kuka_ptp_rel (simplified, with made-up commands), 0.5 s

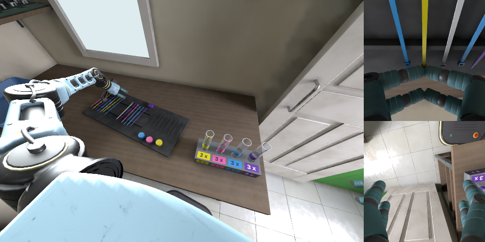R joints 24 125 -18 126 -58 80 110, 327 -384 251, 0 0 -100, 0 100 0, 112, tips 19 -66 131, 19 66 131, -19 66 131, -19 -66 131. L joints 67 76 -90 50 -61 45 51, 502 649 26, 47 -1 -88, 2 100 0, 0, tips 19 6 110, 19 -7 109, -19 -7 110, -19 7 109. Torso joints 655. Base. Head 26 53. Camera 118 33 566, 53 26 -80, 44 -90 0

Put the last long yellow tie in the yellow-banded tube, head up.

R: PTP_REL {A1 0.08, A2 0.02, A3 -0.08, A4 0.03, A5 0.00, A6 -0.02, A7 -0.03}
L: PTP_REL {A1 2.42, A2 2.10, A3 0.29, A4 3.23, A5 -2.81, A6 2.21, A7 1.83}
L: SET_thumb({thumb_x 0.0, thumb_y -4.1, thumb_z -2.0})
L: SET_index({index_x 0.0, index_y 6.4, index_z -3.3})
L: SET_middle({middle_x 0.0, middle_y 7.2, middle_z -4.2})
L: SET_ring({ring_x 0.0, ring_y -5.7, ring_z -3.4})
